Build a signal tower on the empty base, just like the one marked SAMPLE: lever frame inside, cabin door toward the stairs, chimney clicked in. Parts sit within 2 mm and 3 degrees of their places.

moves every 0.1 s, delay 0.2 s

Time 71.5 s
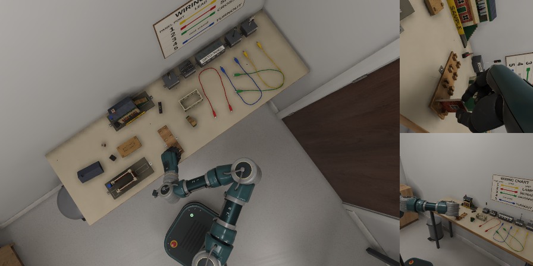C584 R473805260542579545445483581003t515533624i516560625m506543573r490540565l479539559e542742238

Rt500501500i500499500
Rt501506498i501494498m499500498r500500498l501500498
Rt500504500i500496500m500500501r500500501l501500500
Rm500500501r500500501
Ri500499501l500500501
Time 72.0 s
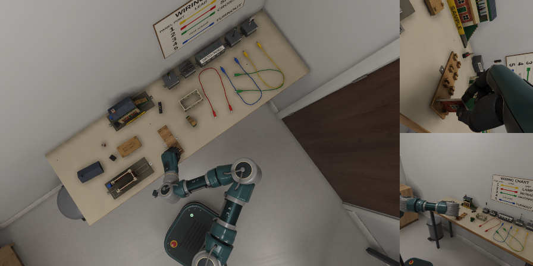C584 R473805260542579545445483581000t516537623i516557624m506543573r490540565l479539559e542742238

Rt499503501i500496501
Rt500504500
Rt500505500i501495499
Rt501503499i501494498
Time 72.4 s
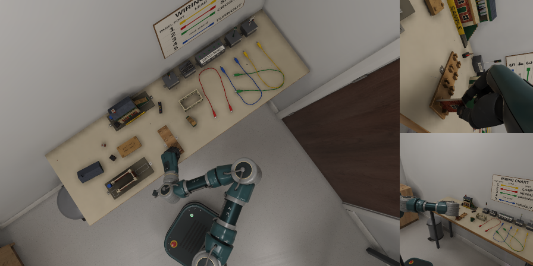C584 R473805260542579545445483581000t515538625i516556626m506543574r490540566l479539560e542742238

Rt501508497i502491497m500500497r500500498l500500498
R501500499t501512496i501492497r500500497l501500497
Rt501512496i501494498m500500497r500500497
Rm500500497r500500497l501500497
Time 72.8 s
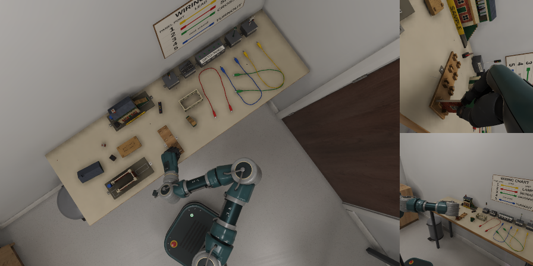C584 R473805260542579545445483581000t515537625i517551625m506543573r490540565l479539559e542742238

Rm500500497r500500497
hold
R500498499m500500497r500500497l500500498
R500491499
R498483498500499500500m500500497r500501497l500501498
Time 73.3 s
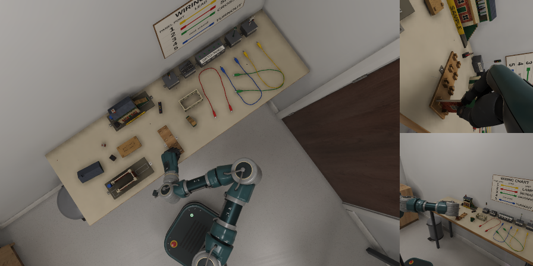C584 R473805260542579545445483581000t515538625i517551625m506543569r490540561l479539555e542742238

R492478493500495500500
R484477489500490500500t502511497m500500497l500501498
R477481485500485500500t502511496m500501498r499501499
R473487482500482500500
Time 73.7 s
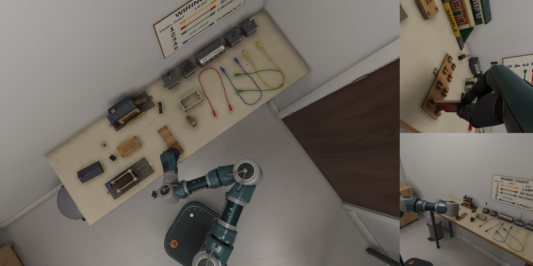C584 R471799259541579546442483580000t515538625i517551625m506543565r491541558l479540553e543741238

R471491481500480500500
R471493481500480500500m500501499r500501499l500501499e495497503
R471494481500480501500e495496503
R470494480500480501500
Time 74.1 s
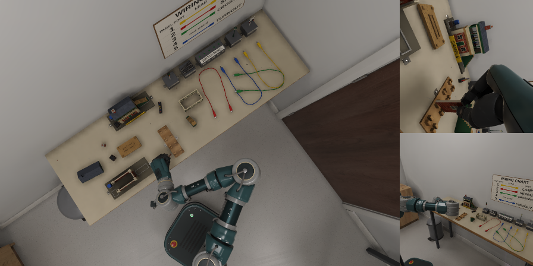C584 R460793253529579555425483564000t515537625i517551625m506544563r490541557l479541551e542740239

R471495481500480500500
R471495481500480500500
R471495482499480501500
R471495481499480501500
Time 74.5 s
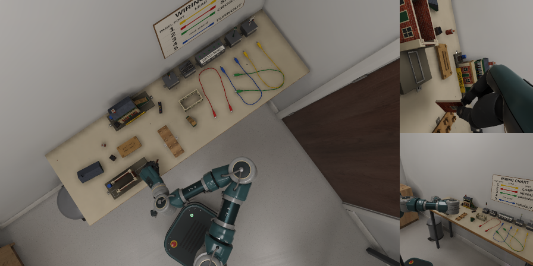C584 R447791246512578561410483540000t515537625i517551625m506545563r490542556l478542551e538739240

R472494482500480501500
R471494482500480500500
R471494482500480500500
R471495482499480501500
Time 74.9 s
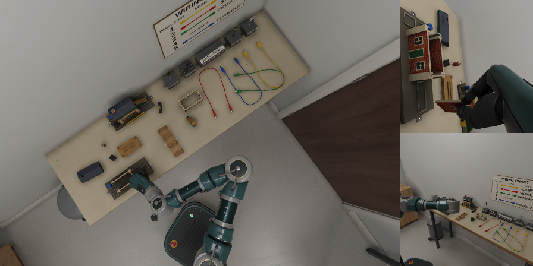C584 R434789239494579562402483513000t515537625i517551625m506545563r490542556l478542551e535739241

R471495482499480501500
R471494482500480501500e488495504
R472495483500480501500t502512496i500495498r500501499e486494504
R473496484500481500500
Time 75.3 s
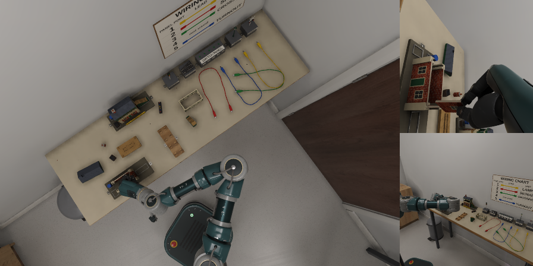C584 R422787231477579557403483484000t515537625i517551625m506545563r490542556l478542551e530739243

R476498486499483500500
R479500487499485501500
R482503489500487501500
R486506490500490500500
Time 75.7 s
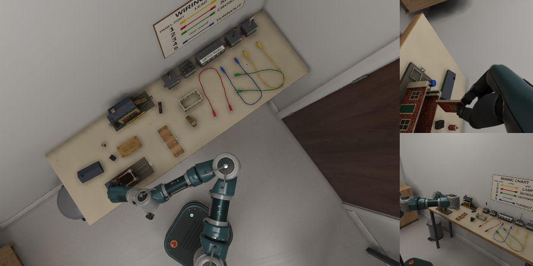C584 R410785225463579549410484459000t515537625i517551625m506545563r490543556l478542551e523737245

R491509493500493500500
R496511496
R499508497
hold
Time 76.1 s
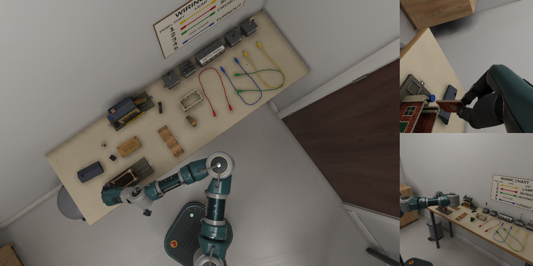C584 R403787221456579543417483447000t515537625i517551625m506545563r490543556l478542550e518737245

hold
R500499499
hold
R500500499
R500501498501500499500
R500501497502501499500
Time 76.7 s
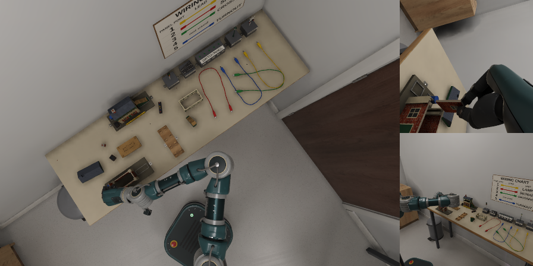C584 R403790221455579543418483445000t515537625i517551625m506545563r490543556l478542550e518738246

R500500497502501499500
R500501497502501499500
R500501498502501499500
R500503498
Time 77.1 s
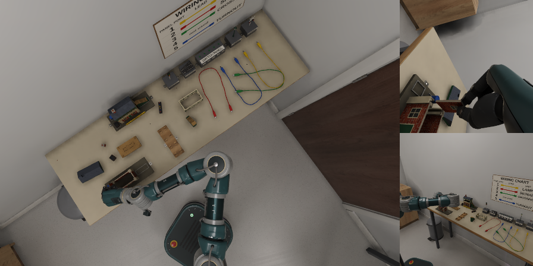C584 R403790220457578544417485446000t515537625i517551625m506545563r490543556l478542550e517738246

R501504498
R501505498
R501505498
R500506499
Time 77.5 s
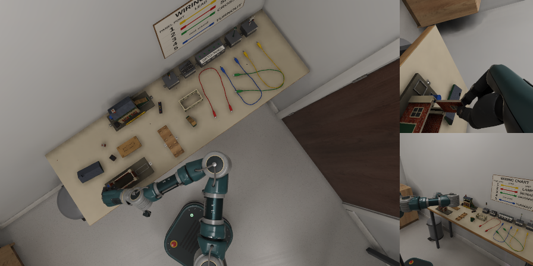C584 R403792220458578546417487446000t515537625i517551625m506545563r490543556l478542550e516738246

R500506499
R500505499
R500505499
R500505499
